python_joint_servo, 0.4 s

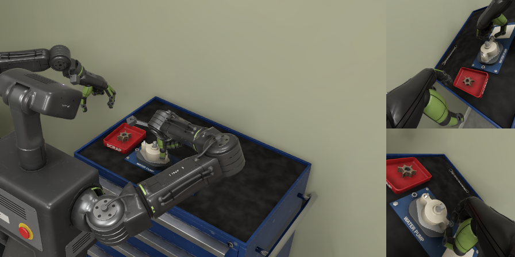R joints 109 29 -112 107 67 -57 70, 512 -49 1018, -1 -2 -100, 95 31 -1, 8, tips 18 30 107, 18 63 108, 6 43 70, -10 40 61, -22 39 55. L joints 116 62 -106 109 95 -57 16, 493 227 1104, 0 -1 -100, -85 53 -1, 73, tips 15 -3 124, 24 -90 125, 7 -91 125, -10 -40 66, -22 -39 60. Torso joints 450. Base. Camera -595 -804 2111, 69 41 -59, 55 -84 6
right.servo_j([1.901, 0.505, -1.954, 1.863, 1.167, -0.992, 1.225])
right.gripper.move(0.008)
right.move_thumb(0.018, 0.030, 0.107)
right.move_index(0.018, 0.063, 0.108)
right.move_middle(0.006, 0.043, 0.070)
right.move_ring(-0.010, 0.040, 0.061)
right.move_little(-0.022, 0.039, 0.055)
left.servo_j([2.029, 1.087, -1.843, 1.897, 1.655, -0.998, 0.274])
left.gripper.move(0.073)
left.move_thumb(0.015, -0.003, 0.124)
left.move_index(0.024, -0.090, 0.125)
left.move_middle(0.007, -0.091, 0.125)
left.move_ring(-0.010, -0.040, 0.066)
left.move_little(-0.022, -0.039, 0.060)
torso.move(0.450)
base.move(0.000, 0.000, 0.000)

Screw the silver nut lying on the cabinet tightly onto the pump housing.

right.servo_j([1.838, 0.597, -1.904, 1.725, 1.635, -0.734, 0.221])
right.gripper.move(0.001)
right.move_thumb(0.018, 0.035, 0.107)
right.move_index(0.019, 0.058, 0.108)
right.move_middle(0.006, 0.044, 0.074)
right.move_ring(-0.010, 0.041, 0.066)
right.move_little(-0.021, 0.040, 0.060)
left.servo_j([2.031, 1.086, -1.842, 1.895, 1.657, -1.000, 0.273])
left.gripper.move(0.072)
left.move_thumb(0.015, -0.002, 0.124)
left.move_index(0.024, -0.090, 0.126)
left.move_little(-0.021, -0.039, 0.059)
torso.move(0.449)
